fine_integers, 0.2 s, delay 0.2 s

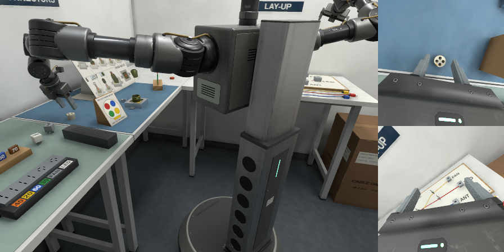R 106 -813 1259, 45 -76 -47, -89 -35 -29, 110. L 552 545 916, 23 -34 -91, -82 -57 0, 53. Base. Camera -505 699 1292, 70 -56 -45, -62 -79 1
10638,-81305,125918,18879,-15339,13668,11000,55210,54463,91583,25654,-13430,5425,5304,0,0,0

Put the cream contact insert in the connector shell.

10584,-81350,125891,18876,-15343,13672,11000,55167,54407,90750,25664,-13439,5424,5304,-1,0,-3
